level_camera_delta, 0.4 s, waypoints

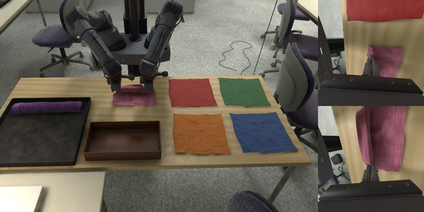R -216 856 1094, -2 89 46, 3 46 -89, 2. L -48 855 1102, -2 89 46, 3 47 -88, 2. Base. Camera 927, 1 67 74, 100 -1 0

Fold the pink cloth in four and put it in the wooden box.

R502532464518500500499 L502532465517500501501 B500500500
